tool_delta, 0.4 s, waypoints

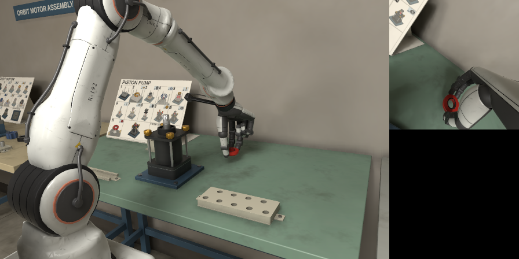R 112 377 1036, 1 100 2, 52 -2 85, 47, tips 21 25 177, 34 93 178, 9 94 178, -14 58 84, -31 58 76. Base. Camera 432, -2 28 96, 100 5 0

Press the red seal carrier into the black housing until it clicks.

R520477415500500500485t503535491i497484495m499484494r500501496l500501497 B500500500
